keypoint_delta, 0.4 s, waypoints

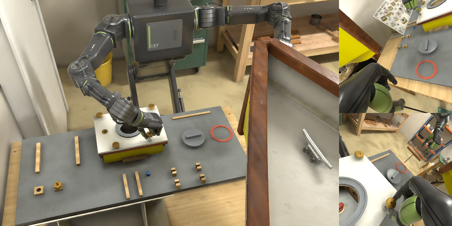R -64 941 841, 0 100 0, 87 -1 49, 8, tips 15 30 124, 15 61 125, 7 45 63, -10 43 56, -22 41 51. L 369 905 998, 0 100 -1, 54 1 84, 22, tips 15 -21 124, 15 -73 125, 7 -43 74, -10 -40 66, -21 -39 60. Base. Camera 1095, 1 70 71, 100 -1 0

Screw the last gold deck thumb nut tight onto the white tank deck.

R500507496508501503493501494t502514496i503485494m500500500r500499500l501500500 L500500500497500497502500504t500501500i500500500m500500500r500500499l500500500 B500500500
